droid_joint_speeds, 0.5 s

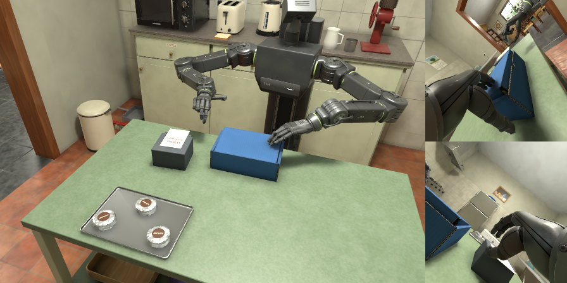R joints 67 58 -70 118 1 -36 76, 604 -139 109, 71 29 -64, 59 26 77, 27, tips 13 20 105, 20 59 105, 5 59 105, -9 34 56, -18 33 50. L joints 76 60 -70 103 97 -40 -19, 576 163 79, 30 -27 -91, -52 75 -40, 81, tips 13 10 103, 17 -92 103, 3 -90 105, -11 -90 102, -24 -88 86. Torso joints 571. Base. Camera 1469 363 697, -73 -39 -57, -48 88 2

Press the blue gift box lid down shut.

[-0.61, -0.08, 0.54, -0.32, -0.97, 0.31, 0.62, 0.72, -0.001, -0.002, 0.001, -0.001, 0.001, 0.001, 0.000, -0.002, 0.000, 0.001, 0.000, -0.001, 0.001, 0.000, 0.000, 0.03, 0.00, 0.02, 0.01, 0.01, -0.04, 0.02, 0.00, 0.000, 0.000, 0.000, 0.002, 0.004, 0.001, 0.000, 0.000, 0.000, 0.000, 0.000, 0.000, 0.000, 0.000, 0.000, 0.000, 0.000, 0.000, 0.000]
